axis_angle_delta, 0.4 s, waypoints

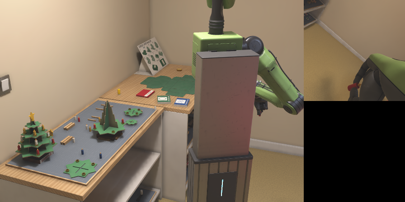R 326 -395 117, -17 -15 -97, 77 -63 -4, 2, tips 17 34 107, 19 56 108, 7 45 64, -10 42 58. Base. Camera -1362 467 949, 92 -12 -38, -13 -99 -1

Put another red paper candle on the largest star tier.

position: 0.1 0.0 0.0; gripper: 0.0; thumb: 0.0 0.2 -0.1; index: 0.1 -0.4 -0.2; ring: 0.0 -0.1 0.1
base: 2.0 0.0 -0.2
